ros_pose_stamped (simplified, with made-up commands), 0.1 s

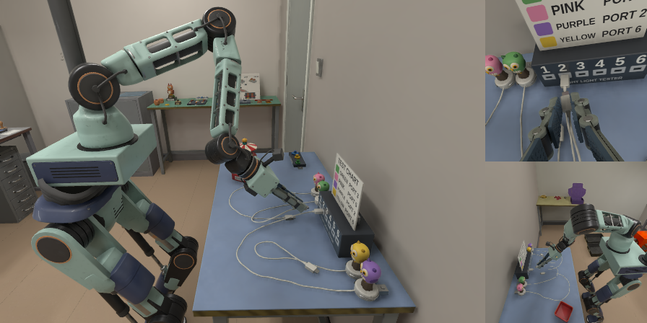R 545 -33 75, 72 14 -68, 20 -98 0, 15. Camera 399 -657 497, -1 91 -42, 100 0 -3
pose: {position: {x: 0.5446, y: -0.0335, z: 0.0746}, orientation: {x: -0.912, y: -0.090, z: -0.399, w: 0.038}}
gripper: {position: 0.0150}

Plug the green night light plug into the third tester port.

pose: {position: {x: 0.5604, y: -0.0485, z: 0.0688}, orientation: {x: -0.915, y: -0.032, z: -0.401, w: 0.014}}
gripper: {position: 0.0000}
